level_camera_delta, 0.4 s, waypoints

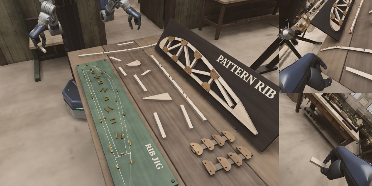R -625 577 1197, 0 100 0, -77 0 -64, 1, tips 15 36 124, 16 59 125, 6 45 62, -10 43 56, -22 41 51. L -42 566 1457, 0 100 0, -96 0 29, 17, tips 15 -24 124, 16 -69 125, 6 -44 74, -10 -40 66, -22 -39 60. Base. Camera 659, -1 62 78, 100 2 0

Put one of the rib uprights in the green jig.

R500500500500500500499t502516495i503484494m500500500r500500500l500500500 L500500500500500500499t500500500i500500500m500500499r500500500l500500500 B491386563
